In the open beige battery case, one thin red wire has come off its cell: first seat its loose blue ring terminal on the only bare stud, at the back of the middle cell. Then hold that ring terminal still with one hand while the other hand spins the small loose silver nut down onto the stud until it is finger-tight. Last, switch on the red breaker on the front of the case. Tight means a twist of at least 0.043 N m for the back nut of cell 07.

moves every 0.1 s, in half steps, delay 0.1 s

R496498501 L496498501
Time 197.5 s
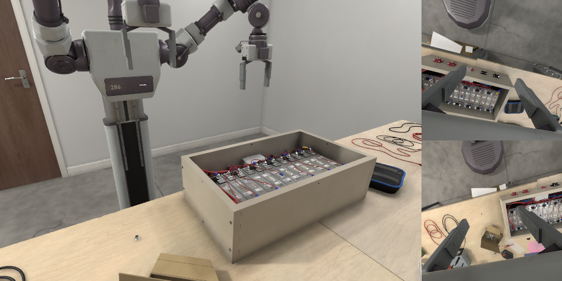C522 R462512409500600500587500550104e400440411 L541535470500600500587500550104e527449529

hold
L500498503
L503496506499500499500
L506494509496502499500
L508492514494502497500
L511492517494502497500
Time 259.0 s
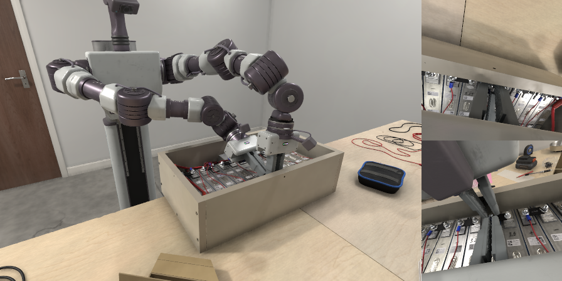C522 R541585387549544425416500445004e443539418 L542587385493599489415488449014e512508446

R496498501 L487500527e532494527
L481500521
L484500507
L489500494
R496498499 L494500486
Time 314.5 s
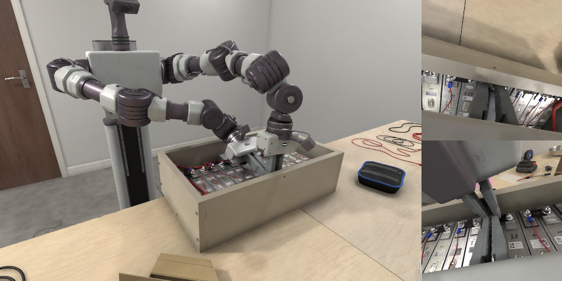C522 R541584386550539423416500445004e443539418 L541588384493599489416488448014e510510444

L507496504
L503500514
R496498501 L493498518
L487496515e522488520
L487496507e507494507
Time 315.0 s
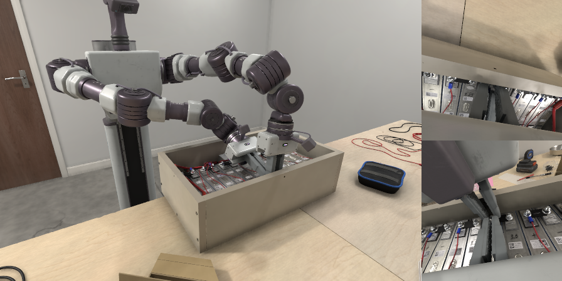C522 R541584386550539423416500445004e443539418 L541588385493599488415488448013e513509447

L492500494
L496500487
L504498493500502500500
L507498504
L503500514
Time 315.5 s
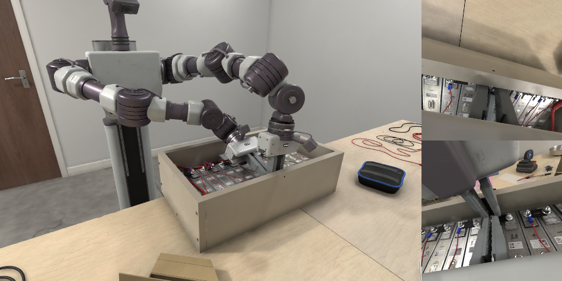C522 R541584386551539423416500445004e443539418 L542588384492599489415488449014e509511444

R496500501 L494498520
L487498515
L487498507
L492502494
L497500486
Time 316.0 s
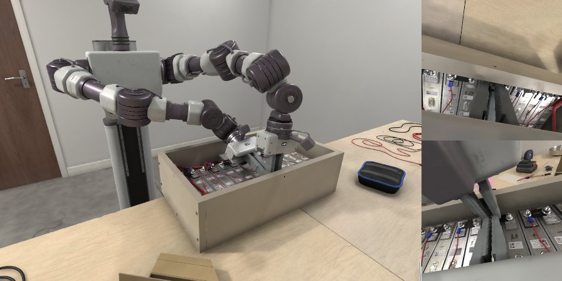C522 R541584386550539423416500445004e443539418 L541588385493599489415488448014e512509446

L504498493
L506498506
L503500514
R497500503 L493498518
R496500501 L487496515e522486520
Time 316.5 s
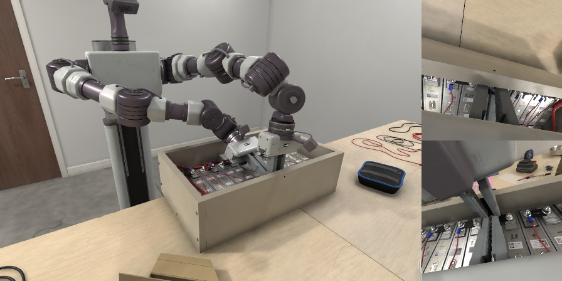C522 R541584386551539423416500445004e443539418 L541588385492599489415488449014e511510445

L486498506
L492500494
L497498486
L503496492
L507498504
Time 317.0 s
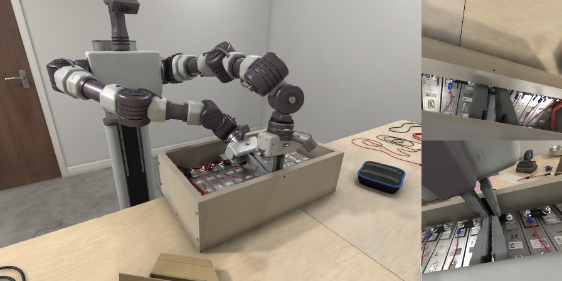C522 R541584386550539423416500445004e443539418 L542588384492599489415488449014e509511444

L503500514
R497500503 L493498518
L487498515
R496500501 L486498506
L492500494
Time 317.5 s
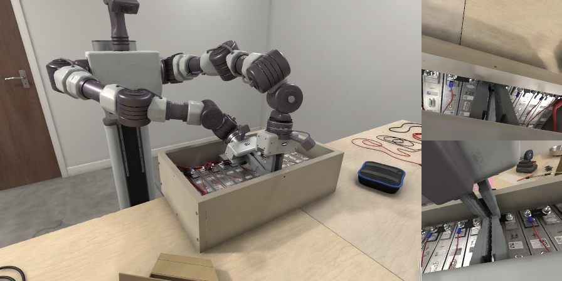C522 R541584386550539423416500446004e443539418 L541588385493599488415488449013e513509447

L497498486
L503496492
L506498506
L503500514
L493498518e528488523
